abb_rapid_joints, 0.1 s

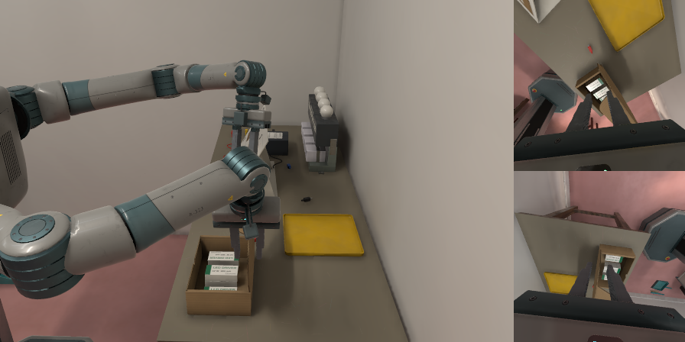R joints 89 32 -80 71 103 -85 -50, 735 -159 240, 0 37 -93, -100 0 0, 36. L joints 94 31 -81 73 -76 94 -72, 706 169 286, -7 -28 -96, 90 -43 6, 36. Torso joints 640. Base. Camera 776 -962 817, -2 90 -43, 100 3 0
T_ROB_R: MoveAbsJ [89.0,32.0,-79.9,71.4,103.0,-84.7,-50.2], vmax, fine, tool0;
T_ROB_R: g_MoveTo 35.8;
T_ROB_L: MoveAbsJ [94.0,31.5,-80.5,73.1,-75.6,93.8,-72.4], vmax, fine, tool0;
T_ROB_L: g_MoveTo 36.4;
Set_torso [640.0];
Set_base [0.0,0.0,0.0];

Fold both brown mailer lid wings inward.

T_ROB_L: MoveAbsJ [91.9,33.9,-80.3,71.6,-75.4,90.3,-63.6], vmax, fine, tool0;
